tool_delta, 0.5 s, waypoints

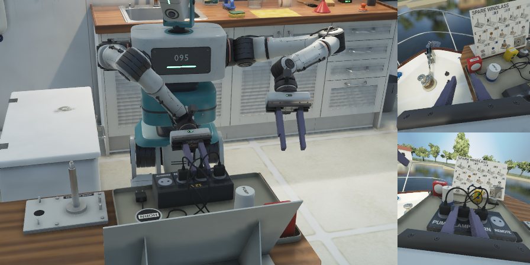R 16 772 1340, 24 27 -93, -97 0 -24, 33. L 282 668 1305, 5 64 -77, -100 0 -6, 46. Base. Camera 860, 1 43 90, 100 -1 0

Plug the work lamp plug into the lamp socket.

R496500501500499500469 L500499503500500500500 B500500500
